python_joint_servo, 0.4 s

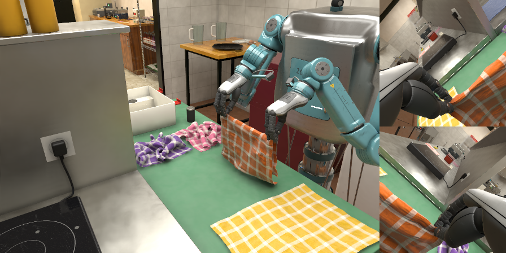R joints 29 11 -38 136 -6 -111 37, 426 -103 195, 17 0 -98, 98 0 17, 0, tips 14 44 122, 20 54 124, 5 54 124. L joints 30 15 -39 138 -3 -111 40, 420 115 196, 18 0 -98, -98 0 -18, 0, tips 15 -39 125, 21 -52 126, 3 -46 124. Torso joints 349. Base. Camera 1006 643 601, -45 -78 -44, -86 51 -3
right.servo_j([0.508, 0.197, -0.663, 2.373, -0.110, -1.932, 0.645])
right.gripper.move(0.000)
right.move_thumb(0.014, 0.044, 0.122)
right.move_index(0.020, 0.054, 0.124)
right.move_middle(0.005, 0.054, 0.124)
left.servo_j([0.520, 0.269, -0.673, 2.412, -0.057, -1.940, 0.692])
left.gripper.move(0.000)
left.move_thumb(0.015, -0.039, 0.125)
left.move_index(0.021, -0.052, 0.126)
left.move_middle(0.003, -0.046, 0.124)
torso.move(0.349)
base.move(0.000, 0.000, 0.000)

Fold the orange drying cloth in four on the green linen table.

right.servo_j([0.551, 0.176, -0.675, 2.418, -0.132, -2.003, 0.628])
right.move_thumb(0.019, 0.069, 0.109)
right.move_index(0.019, 0.034, 0.115)
right.move_middle(0.005, 0.044, 0.119)
left.servo_j([0.562, 0.246, -0.675, 2.457, -0.067, -2.010, 0.678])
left.move_thumb(0.020, -0.076, 0.106)
left.move_index(0.019, -0.028, 0.114)
left.move_middle(0.006, -0.037, 0.119)
